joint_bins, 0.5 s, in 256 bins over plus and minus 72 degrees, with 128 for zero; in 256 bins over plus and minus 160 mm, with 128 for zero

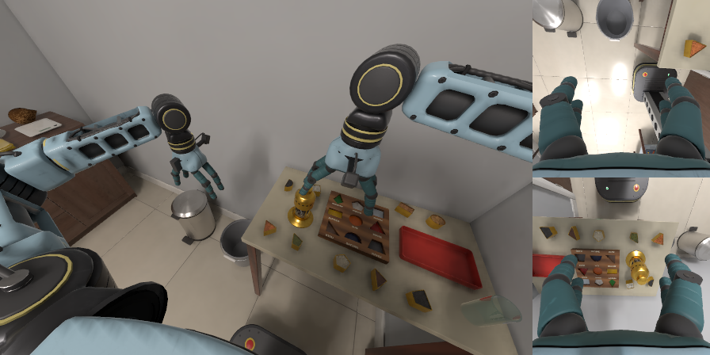R joints 112 18 -88 94 111 -97 -12, 412 -4 307, 0 0 -100, 0 100 0, 112, tips 19 -66 131, 19 66 131, -19 66 131, -19 -66 131. L joints 74 86 -65 119 94 -98 123, 385 368 205, 0 0 -100, 0 -100 0, 112, tips 19 66 131, 19 -66 131, -19 -66 131, -19 66 131. Torso joints 693. Base. Head 23 44. Camera 129 35 596, 65 28 -70, 40 -92 0

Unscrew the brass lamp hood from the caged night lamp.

128 130 128 130 128 128 128 255 128 128 128 128 128 128 128 128 128 128 128 128 128 128 128 129 128 127 129 255 128 128 128 128 128 128 128 128 128 128 128 128 128 170 202 127 128 128
